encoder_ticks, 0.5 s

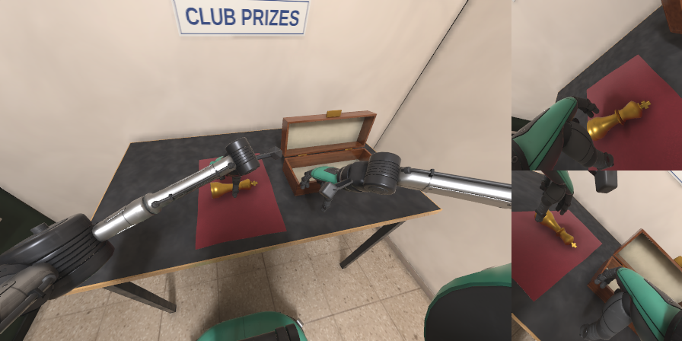R joints 10 90 -21 136 49 -49 49, 413 -264 99, 1 0 -100, 98 20 1, 78, tips 15 0 124, 24 94 126, 6 93 125, -10 40 66, -22 39 59. L joints 64 12 -70 95 17 -104 76, 515 -15 94, -1 11 -99, -97 -26 -2, 78, tips 15 0 125, 24 -93 126, 6 -93 126, -10 -40 66, -21 -39 59. Torso joints 243. Base. Camera 139 -17 518, 69 -16 -70, -19 -98 2
2158,3073,1814,3591,2606,1490,2600,78,15,0,124,24,94,126,6,93,125,-10,40,66,-22,39,59,2772,2180,1254,3126,2246,862,2918,78,15,0,125,24,-93,126,6,-93,126,-10,-40,66,-21,-39,59,243,0,0,2048

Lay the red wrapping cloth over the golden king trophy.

2293,2668,1636,3584,2314,1165,2632,78,15,0,125,23,94,126,6,93,125,-10,41,66,-21,39,59,2640,2483,1263,3470,2267,1015,2851,78,15,0,124,24,-94,126,6,-93,126,-10,-40,66,-21,-39,59,243,0,0,2048
